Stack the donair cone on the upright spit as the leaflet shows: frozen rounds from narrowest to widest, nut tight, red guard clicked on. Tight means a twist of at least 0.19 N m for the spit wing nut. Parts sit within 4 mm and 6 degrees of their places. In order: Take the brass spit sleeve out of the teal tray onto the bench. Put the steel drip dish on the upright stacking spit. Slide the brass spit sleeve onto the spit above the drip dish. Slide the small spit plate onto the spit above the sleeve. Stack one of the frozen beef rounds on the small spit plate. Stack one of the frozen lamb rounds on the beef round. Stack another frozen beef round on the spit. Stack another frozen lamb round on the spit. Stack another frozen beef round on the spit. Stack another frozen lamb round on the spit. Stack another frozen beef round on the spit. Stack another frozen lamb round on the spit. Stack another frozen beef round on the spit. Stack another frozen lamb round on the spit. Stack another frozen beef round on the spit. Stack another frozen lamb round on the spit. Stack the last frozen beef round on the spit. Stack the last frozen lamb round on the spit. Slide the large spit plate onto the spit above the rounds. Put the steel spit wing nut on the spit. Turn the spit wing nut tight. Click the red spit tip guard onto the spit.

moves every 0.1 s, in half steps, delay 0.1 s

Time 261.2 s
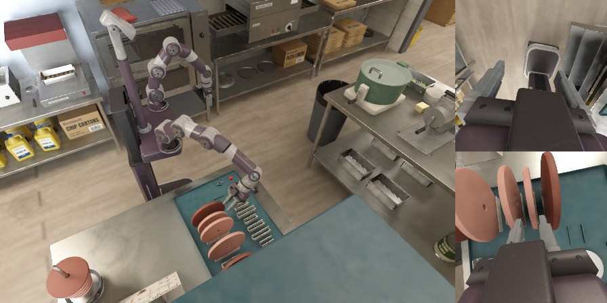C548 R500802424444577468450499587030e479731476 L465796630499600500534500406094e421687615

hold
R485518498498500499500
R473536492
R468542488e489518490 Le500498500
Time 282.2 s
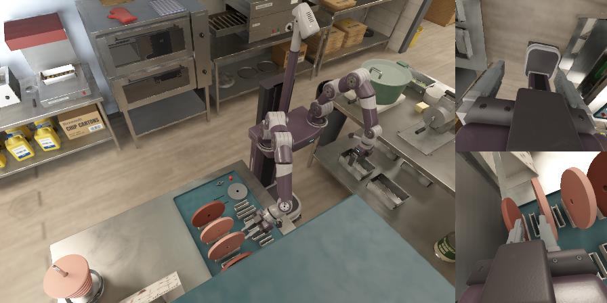C548 R525796380429561465462508592030e563719454 L682796494500600501414500449094e658687534

R575548454516474498500
R534546462510482499500
R491540473504492499500
R484524486
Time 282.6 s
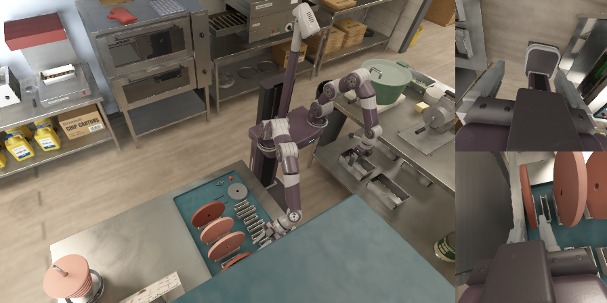C548 R533807372433564462451500587030e566729448 L682796494499600501414500449094e658687534

hold
hold
hold
hold
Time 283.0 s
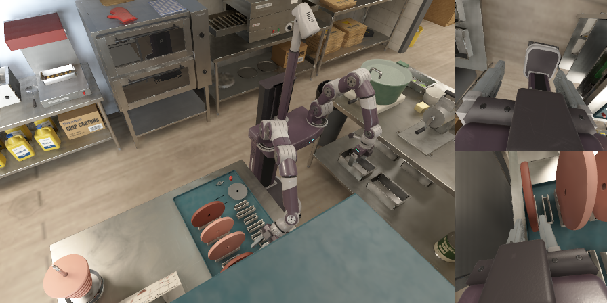C548 R532808371434564461450501587030e566730448 L682796494500600501414500449094e658687534

R499498502
R497498503
hold
hold
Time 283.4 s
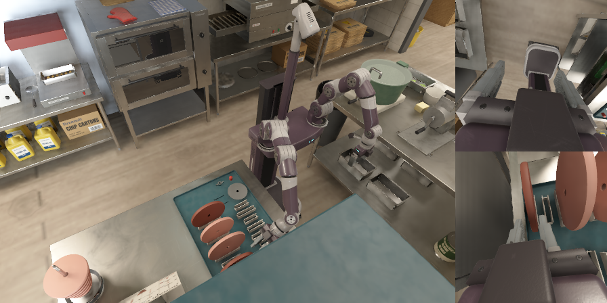C548 R532808371434564461450501587030e565729448 L682796494500600501414500449094e658687534

hold
R484510496
R468524488
R465530484
R469526485
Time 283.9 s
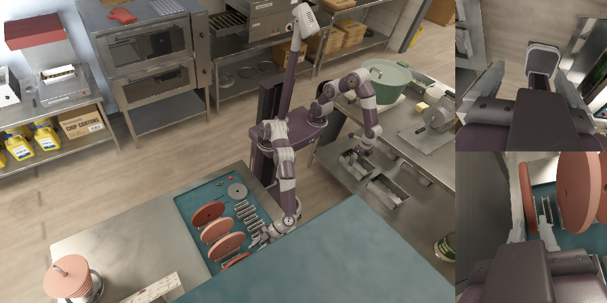C548 R529811369434564462450500587030e564732447 L682796494499600501414500449094e658687534

R482516492
hold
hold
hold
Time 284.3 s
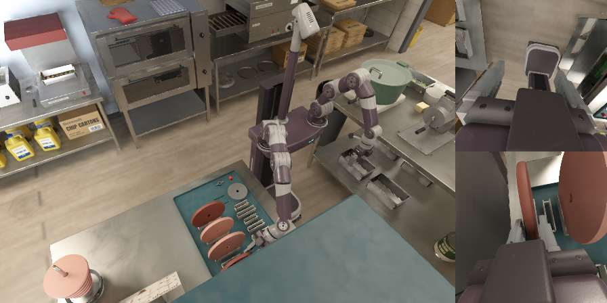C548 R524815367434564462450501587030e561737445 L682796494500600501414500449094e658687534

hold
R500498502500500500470
hold
hold
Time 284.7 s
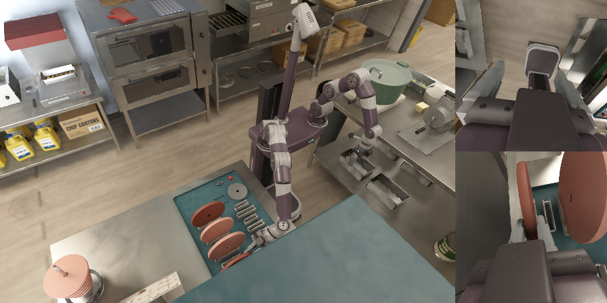C548 R524815367434565462450500587015e561737445 L682796494500600501414500449094e658687534

R500494502
R500478502
R500450502
R500420502
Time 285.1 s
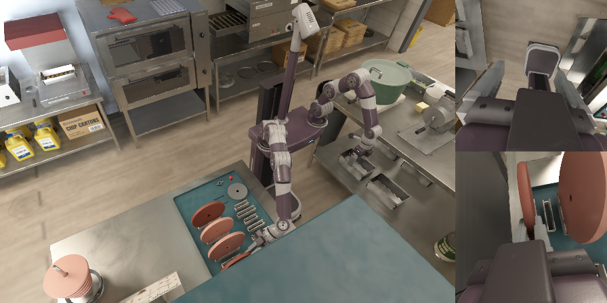C548 R524813367435565462450500587016e561736445 L682796493500600501414500449094e658687534

R501404504e503452520 Le501500498
R500398502
R500398502
R500398500
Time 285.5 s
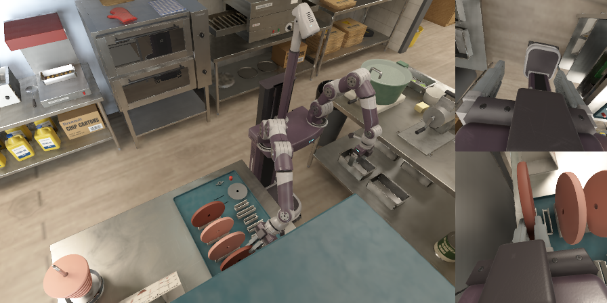C548 R524791367435565462450501587016e561721450 L682796494500600501414500449094e659687534

R500400500
R500400500
R500402502
R500412502
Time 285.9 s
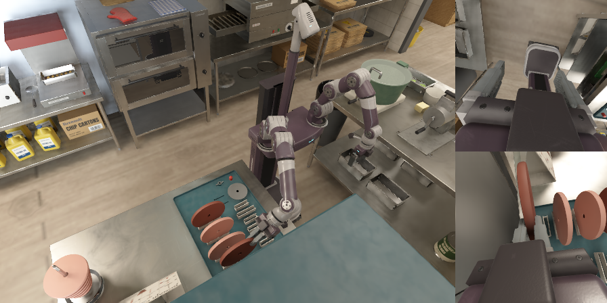C548 R524773367435566462450500587016e561714454 L682796493500600501414500449094e659687534

R500430502
R500452502
R500476502
hold
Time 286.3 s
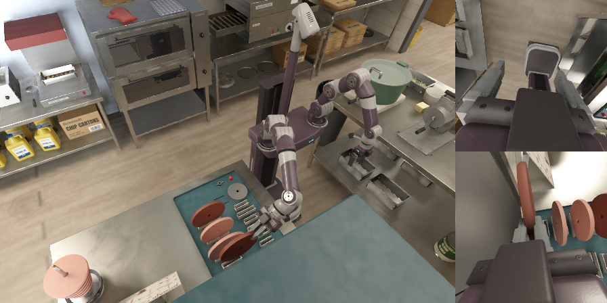C548 R524761367435565462450501586016e561708456 L682796494500600501414500449094e659687534

hold
R501494504499500504500
hold
hold
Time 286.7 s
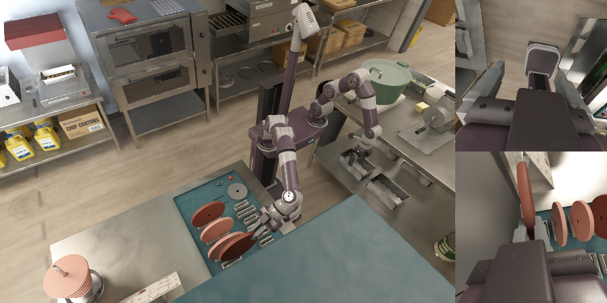C548 R524761367434565462450500586016e561709456 L682796494500600501414500449094e659687534

B499500502
B494501507
B488503515
B482505524
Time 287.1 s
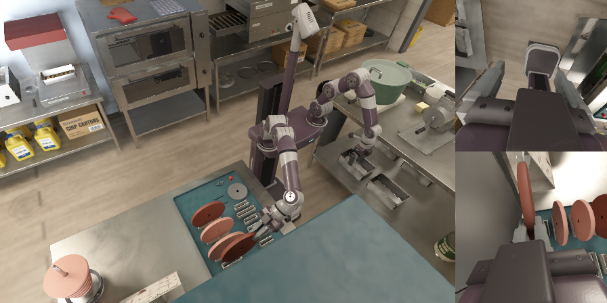C548 R528761367435565460448500585016e562708458 L682796497500600501415500447094e658687538

B475506532
B469506540
B464507547
B459509554
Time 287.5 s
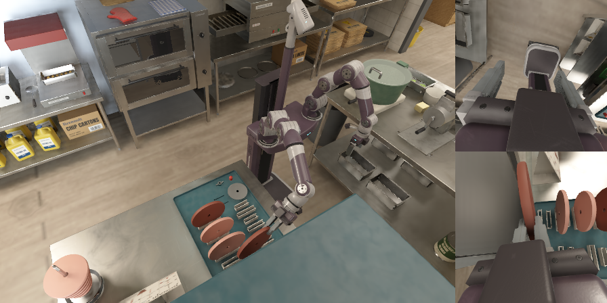C548 R543760373439564454440500580016e567708465 L684796518499600501421500438094e656687552

B454509560
B450509566
B446510570
B443511574
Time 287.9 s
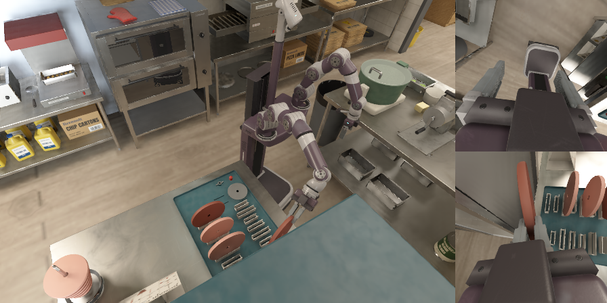C548 R574761389450564442424500565016e578708486 L680796561499600501436500423094e645687592

B441511577
B439511580
B437511582
B437511582
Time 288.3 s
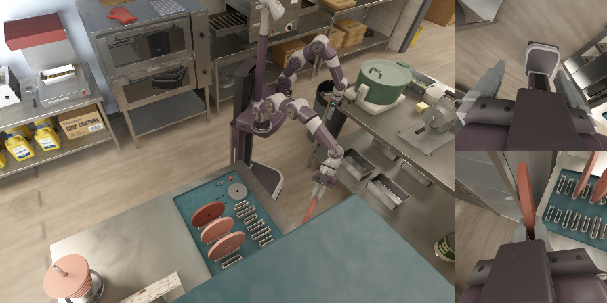C548 R604761415466564432410500545016e585708509 L666796607499600500457500410094e623687628

B438511581
B438511580
B440511579
B442511576
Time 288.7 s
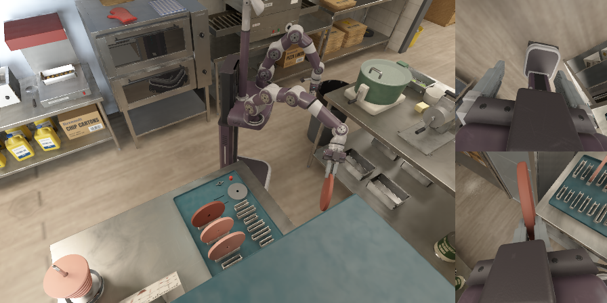C548 R626761448484564425402500521016e585709534 L639796649499600500480500402094e594687659

B445510572
B448509567
B452509562
B457509556
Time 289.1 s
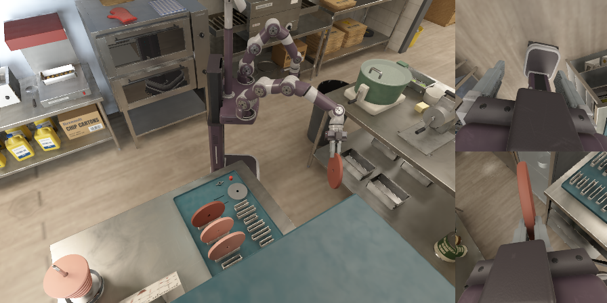C548 R639761479499564424400500501016e580709555 L609796679499600500501500400094e563687679

B462508550
B467507543
B473506535
B479505527
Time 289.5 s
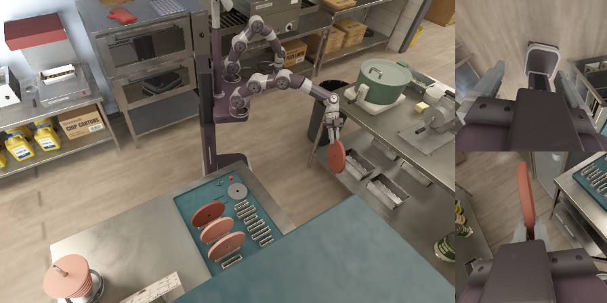C548 R643760500510564424401500487016e575709568 L587796694499600500514500401094e541687688

B486503520
B492502511
B496500504
B495499501
